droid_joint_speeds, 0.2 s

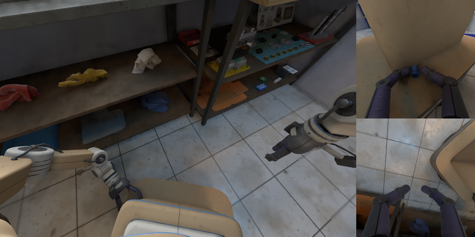R joints 133 47 -101 136 -83 14 44, 359 -281 499, -1 0 -100, -71 71 0, 24, tips 0 -21 146, 0 20 147. L joints 50 39 -95 64 -53 45 63, 126 192 213, -53 -78 -34, -83 56 1, 23, tips 0 20 146, 0 -20 147. Torso joints 41. Base. Head 8 57. Camera 202 10 884, 53 8 -84, 14 -99 0

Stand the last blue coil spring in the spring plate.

[0.00, 0.00, 0.00, 0.00, 0.00, 0.00, 0.00, 0.81, 0.000, 0.000, 0.000, 0.000, 0.000, 0.000, 0.00, 0.00, -0.01, 0.00, 0.01, 0.00, 0.01, 0.82, 0.000, -0.005, -0.001, 0.000, 0.000, 0.000, 0.000, 0.000, 0.000, 0.00, 0.00, 0.00]
